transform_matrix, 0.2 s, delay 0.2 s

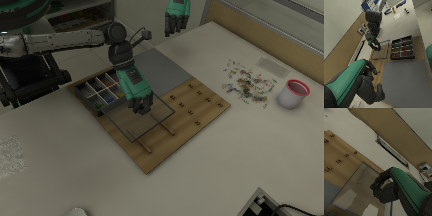R 543 188 81, -1 0 -100, 100 5 -1, 9, tips 15 36 124, 24 59 125, 7 60 125, -9 41 57, -21 40 52. L 397 415 182, 0 0 -100, -64 77 0, 16, tips 17 -25 106, 17 -69 108, 7 -43 74, -10 -40 66, -21 -39 59. Camera 892 -104 609, -43 49 -75, 64 76 13
right matrix: -0.049 0.999 -0.007 0.543 0.999 0.050 0.001 0.188 0.002 -0.007 -1.000 0.081; gripper: 0.009; thumb: 0.015 0.036 0.124; index: 0.024 0.059 0.125; middle: 0.007 0.060 0.125; ring: -0.009 0.041 0.057; little: -0.021 0.040 0.052
left matrix: -0.770 -0.638 0.000 0.397 -0.638 0.770 -0.001 0.415 0.000 0.000 -1.000 0.182; gripper: 0.016; thumb: 0.017 -0.025 0.106; index: 0.017 -0.069 0.108; middle: 0.007 -0.043 0.074; ring: -0.010 -0.040 0.066; little: -0.021 -0.039 0.059

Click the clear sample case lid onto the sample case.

right matrix: -0.050 0.999 -0.014 0.432 0.999 0.050 -0.002 0.174 -0.001 -0.015 -1.000 0.086; gripper: 0.000; thumb: 0.017 0.056 0.116; index: 0.022 0.050 0.122; middle: 0.005 0.051 0.120; ring: -0.010 0.043 0.056; little: -0.021 0.041 0.051
left matrix: -0.770 -0.638 0.000 0.397 -0.638 0.770 0.000 0.416 0.000 0.000 -1.000 0.182; gripper: 0.017; thumb: 0.017 -0.025 0.107; middle: 0.007 -0.044 0.073
